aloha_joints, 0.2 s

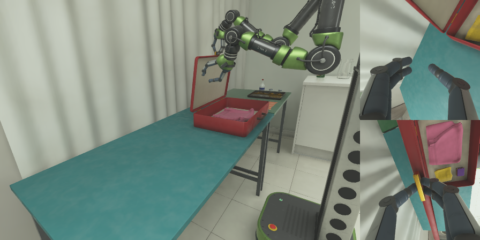R joints -7 27 103 -11 -82 -166, 678 -170 474, 17 0 -99, -97 16 -16, 6, tips 0 -11 146, 12 9 147, -12 13 147. L joints 5 -8 123 14 -99 13, 539 224 358, 82 0 -58, -54 -34 -77, 33, tips 0 26 146, 12 -24 147, -12 -24 147. Torso joints 845. Base. Camera 61 1122 473, 57 -76 -33, -81 -59 -4
[0.083, -0.137, 2.147, 0.248, -1.731, 0.231, 0.26, 0.000, 0.026, 0.146, 0.012, -0.024, 0.147, -0.012, -0.024, 0.147, -0.123, 0.479, 1.797, -0.196, -1.430, -2.904, 0.04, 0.000, -0.011, 0.146, 0.012, 0.009, 0.147, -0.012, 0.013, 0.147, 0.845, 0.000, 0.000, 0.000]

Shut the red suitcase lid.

[0.082, -0.137, 2.148, 0.247, -1.731, 0.232, 0.26, 0.000, 0.026, 0.146, 0.012, -0.024, 0.147, -0.012, -0.024, 0.147, -0.138, 0.348, 1.967, -0.224, -1.399, -2.887, 0.00, 0.000, 0.000, 0.141, 0.012, 0.000, 0.143, -0.012, 0.003, 0.143, 0.845, 0.000, 0.000, 0.000]
